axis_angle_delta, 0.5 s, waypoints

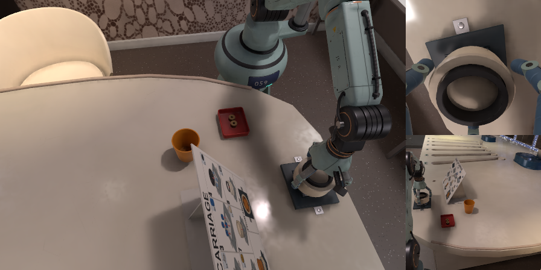R 590 -106 62, 0 0 -100, -77 -64 -1, 115, tips 0 -68 147, 57 32 146, -55 32 147. Base. Camera 778 -492 723, -51 16 -84, 29 96 1

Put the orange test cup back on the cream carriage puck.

position: 0.0 0.0 1.4; gripper: 11.8; thumb: 0.0 0.0 0.0; index: 0.2 0.2 0.0; middle: -0.3 0.2 0.0
base: 0.0 0.0 0.0
